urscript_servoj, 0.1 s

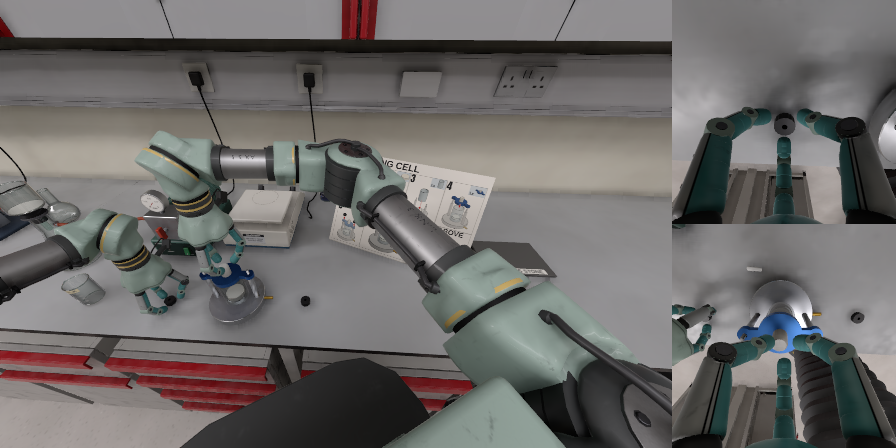R joints 96 2 -86 77 -124 117 0, 510 64 160, 0 0 -100, -80 -60 0, 25, tips 0 -21 147, 18 10 147, -18 11 146. L joints 88 35 -101 79 -117 93 -68, 579 237 20, 0 0 -100, 11 -99 0, 35, tips 0 26 147, 22 -13 147, -22 -13 146. Torso joints 405. Base. Head -24 40. Camera 106 -32 551, 70 -31 -65, -41 -91 0
servoj([1.6779, 0.0329, -1.5073, 1.3419, -2.1691, 2.0338, -0.0030]) # right
rq_move(210) # right
set_thumb([0.000, -0.021, 0.147]) # right
set_index([0.018, 0.010, 0.147]) # right
set_middle([-0.018, 0.011, 0.146]) # right
servoj([1.5406, 0.6116, -1.7574, 1.3764, -2.0480, 1.6307, -1.1800]) # left
rq_move(192) # left
set_thumb([0.000, 0.026, 0.147]) # left
set_index([0.022, -0.013, 0.147]) # left
set_middle([-0.022, -0.013, 0.146]) # left
set_torso([0.405])
set_base([0.000, 0.000, 0.0000])
set_head([-0.4187, 0.6973])

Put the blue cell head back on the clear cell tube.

servoj([1.6857, 0.1654, -1.4650, 1.5451, -2.1778, 2.0914, 0.0415]) # right
rq_move(185) # right
set_thumb([0.000, -0.029, 0.147]) # right
set_index([0.024, 0.013, 0.147]) # right
set_middle([-0.023, 0.014, 0.146]) # right
servoj([1.5326, 0.6092, -1.7573, 1.3741, -2.0514, 1.6236, -1.1755]) # left
rq_move(210) # left
set_thumb([0.000, 0.020, 0.147]) # left
set_index([0.017, -0.010, 0.147]) # left
set_middle([-0.018, -0.011, 0.146]) # left
set_base([0.000, 0.000, 0.0003])
